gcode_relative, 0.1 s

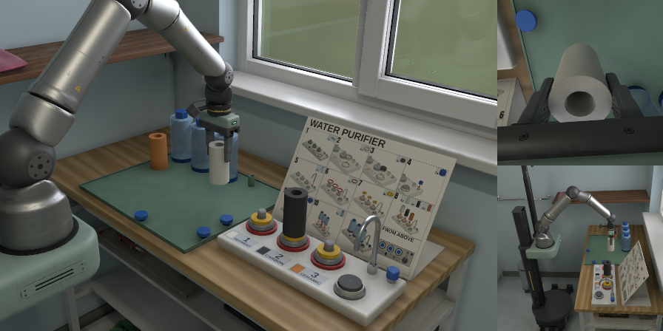R 595 55 168, 0 0 -100, -1 100 0, 55. Base. Camera -341 -938 765, 66 62 -42, 69 -72 2

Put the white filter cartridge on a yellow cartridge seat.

G91 G1 X-4.6 Y-23.7 Z4.9 A0.0 B0.0 C0.0 S50.5
